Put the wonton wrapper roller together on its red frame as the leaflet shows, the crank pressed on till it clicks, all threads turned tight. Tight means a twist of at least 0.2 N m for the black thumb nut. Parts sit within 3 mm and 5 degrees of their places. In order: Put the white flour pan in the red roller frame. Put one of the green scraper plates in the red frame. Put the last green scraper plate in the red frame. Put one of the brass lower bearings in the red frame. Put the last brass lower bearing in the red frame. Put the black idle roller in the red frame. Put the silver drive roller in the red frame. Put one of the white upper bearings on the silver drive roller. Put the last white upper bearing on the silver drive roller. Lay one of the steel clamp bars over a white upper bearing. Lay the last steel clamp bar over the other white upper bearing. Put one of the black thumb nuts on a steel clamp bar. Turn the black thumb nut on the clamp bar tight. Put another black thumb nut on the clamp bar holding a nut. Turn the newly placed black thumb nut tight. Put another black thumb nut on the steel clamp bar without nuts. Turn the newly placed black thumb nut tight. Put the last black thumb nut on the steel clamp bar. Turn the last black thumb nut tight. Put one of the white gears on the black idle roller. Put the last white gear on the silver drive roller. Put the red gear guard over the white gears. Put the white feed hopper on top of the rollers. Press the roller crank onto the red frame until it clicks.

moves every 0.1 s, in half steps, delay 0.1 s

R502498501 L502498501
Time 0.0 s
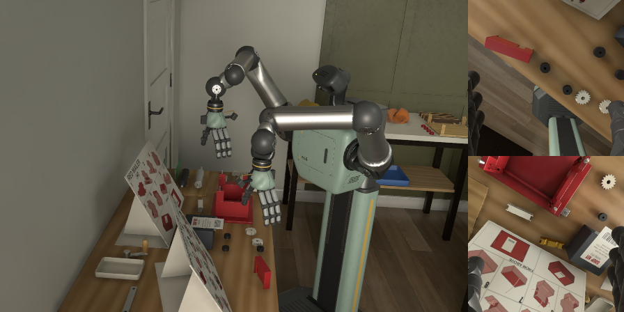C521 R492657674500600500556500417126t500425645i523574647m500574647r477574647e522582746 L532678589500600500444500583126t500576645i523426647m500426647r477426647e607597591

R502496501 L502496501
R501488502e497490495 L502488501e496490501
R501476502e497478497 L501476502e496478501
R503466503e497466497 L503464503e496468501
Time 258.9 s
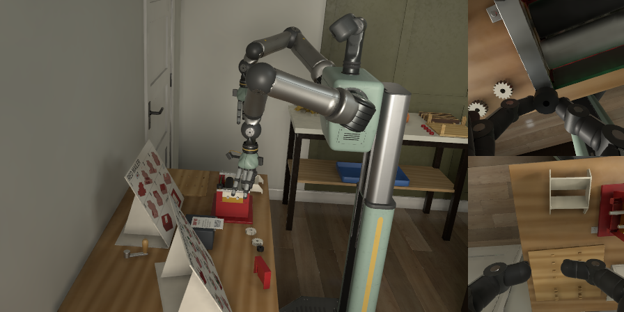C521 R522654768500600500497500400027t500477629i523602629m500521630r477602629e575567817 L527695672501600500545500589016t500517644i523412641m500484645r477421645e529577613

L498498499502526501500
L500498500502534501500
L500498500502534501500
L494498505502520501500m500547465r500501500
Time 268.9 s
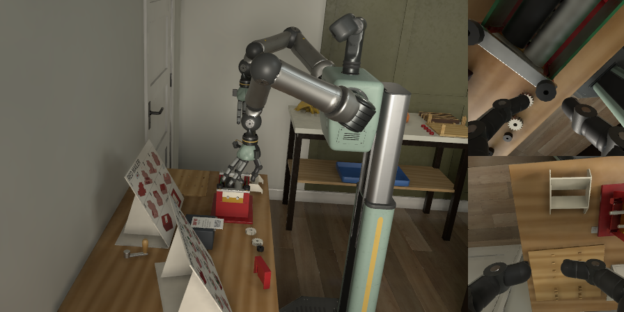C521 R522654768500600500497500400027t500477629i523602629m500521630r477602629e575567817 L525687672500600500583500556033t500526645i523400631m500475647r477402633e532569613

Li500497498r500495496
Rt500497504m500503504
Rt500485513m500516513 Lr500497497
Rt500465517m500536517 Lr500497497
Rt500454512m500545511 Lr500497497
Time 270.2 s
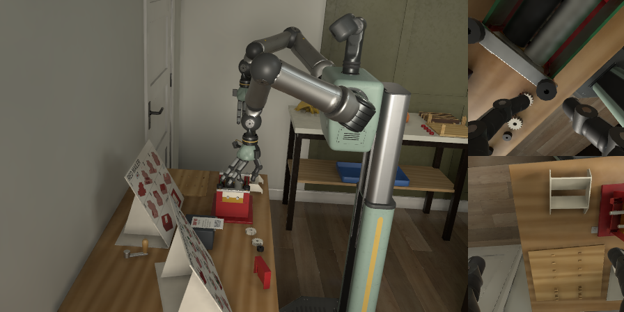C521 R522654768500600500497500400121t500429645i523602629m500568647r477602629e575567817 L525684668500600500576500565034t500527645i523397629m500475647r477397629e534568608

Rt500511500m500490500 L490454424500442500500
Rt500509500m500490500 L489450417500436500500
Rt500508500m500489500 L491452420498438499500e544502415
Rt500506499m500489500 L489450419498438499500e548506418
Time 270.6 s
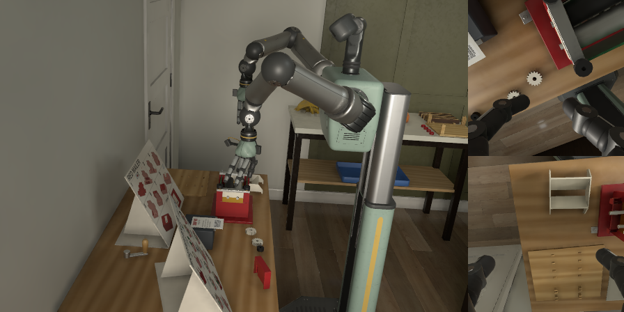C521 R522654768500600500497500400100t500439646i523602629m500557647r477602629e575567817 L522675653500600500545500590034t500527645i523397629m500475647r477397629e544566589

Rt500506499m500489500 L489450419498438499500
Rt500507499m500489500 L489450419498438499500
Rt500508500m500488500 L489450417498438499500
Rt500509500m500488500 L488452421498440499500
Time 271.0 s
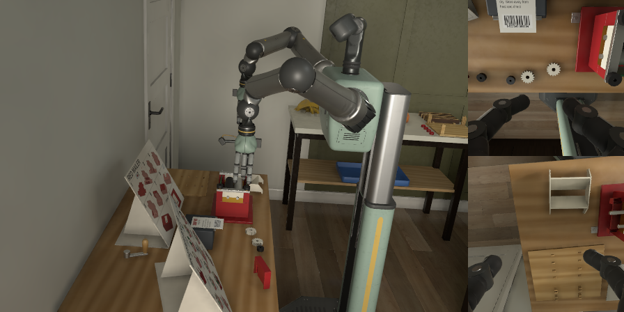C521 R522654768500600500497500400077t500447645i523602629m500542647r477602629e575567817 L519663633500600500492500600034t500527645i523397629m500475647r477397629e556566574

Rt500509500m500488500 L489454426498442499500e548490464
Rt500509500m500489500 L492460437500450500500e544488473
Rt500509500m500495500 L493470454500464500500
Rt500509500m500495500 L496482472498478499500
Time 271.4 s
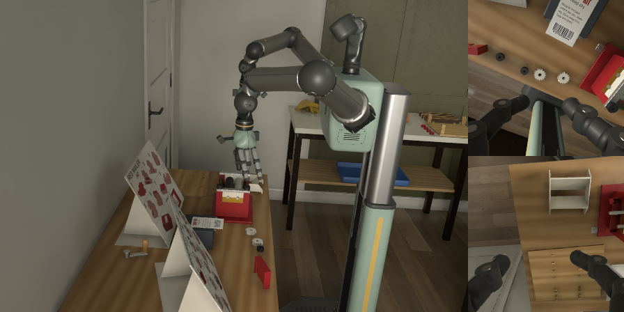C521 R522654768500600500497500400057t500455645i523602629m500530647r477602629e575567817 L517655620500600501459499591034t500527645i523397629m500475647r477397629e566566566

Rt500510500
Rt500511500
Rt500501500m500498500
Rt500504499i500498502m500492498r500498502
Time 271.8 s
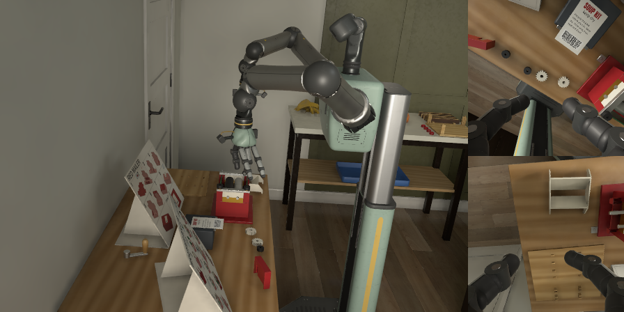C521 R522654768500600500497500400043t500466645i523602629m500526647r477602629e575567817 L517654618500600500453500588034t500527645i523397629m500475647r477397629e566566566

Rt500502500i500501500m500501500r500501500
Rt500505500m500502500
R503498497t500505500 L502498501
Rt500503499i500499500m500496499r500499500
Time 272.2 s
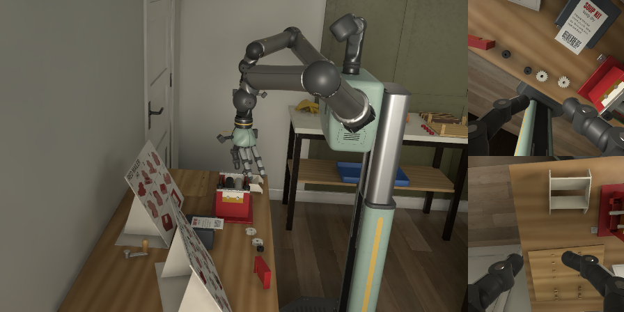C521 R522654768500600500497500400039t500469645i523602629m500525646r477602630e575567817 L517654618500600500453500588034t500527645i523397629m500475647r477397629e566565566

Rt500501500m500501500r500500499
Rt500501500i500502498r500502498
Ri500502498
Rt500501500 B500501500
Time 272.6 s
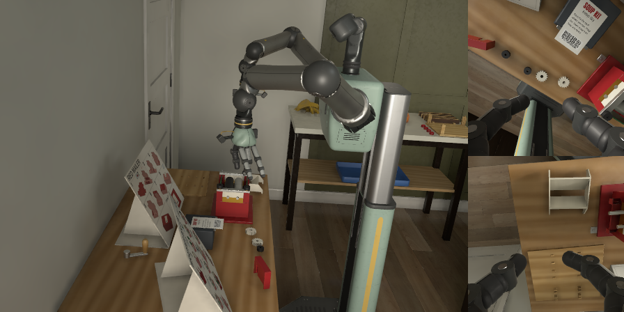C521 R522654767500600500497500400037t500471645i523599632m500526646r477599632e575567817 L517654618500600500453500588034t500527645i523397629m500475647r477397629e566565566

B498507500
B496518500
Ri500503498 B494529500
B492539500
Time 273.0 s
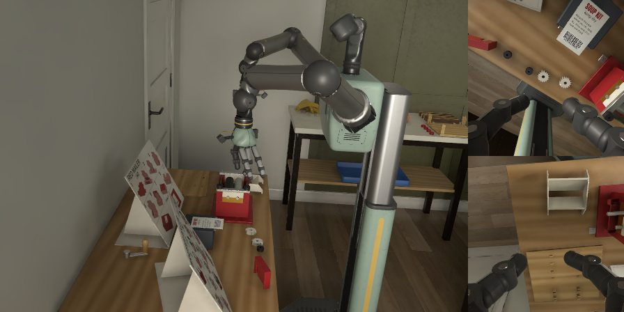C521 R523654762500600500497500400037t500471645i523598633m500526646r477601631e576567810 L518653612500600499453501588034t500527645i523397629m500475647r477397629e568566559

Ri500504496 L503502489 B489548500
Ri500503497 B487556500
B487560500
B486562500
